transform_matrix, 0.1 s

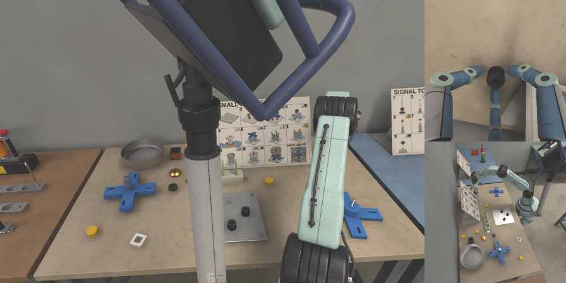R 560 -300 25, 9 -4 -100, 26 97 -2, 46, tips 0 -31 146, 27 16 146, -27 15 146. Base. Camera -324 196 718, 84 0 -54, -3 -100 -5
matrix: -0.961 0.262 0.089 0.560 0.259 0.965 -0.042 -0.300 -0.097 -0.018 -0.995 0.025; gripper: 0.046; thumb: 0.000 -0.031 0.146; index: 0.027 0.016 0.146; middle: -0.027 0.015 0.146
base: 0.000 0.000 0.000

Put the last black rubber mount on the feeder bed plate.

matrix: -0.961 0.262 0.090 0.560 0.259 0.965 -0.043 -0.300 -0.098 -0.018 -0.995 0.021; middle: -0.028 0.016 0.146
